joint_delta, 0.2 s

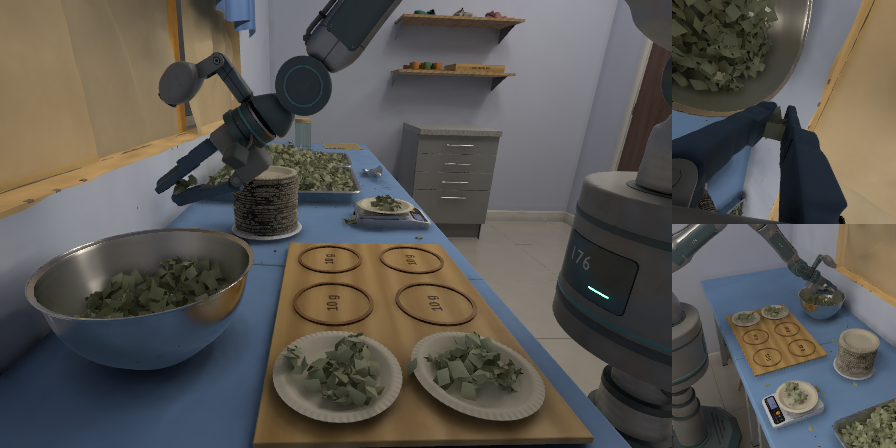R joints 2 50 92 0 -16 90, 832 -23 199, 80 -2 -59, 59 -2 80, 10. Torso joints 221. Base. Camera 617 531 342, -6 -94 -33, -100 5 3

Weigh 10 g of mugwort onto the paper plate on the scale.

R543473532492496506499 B500500500
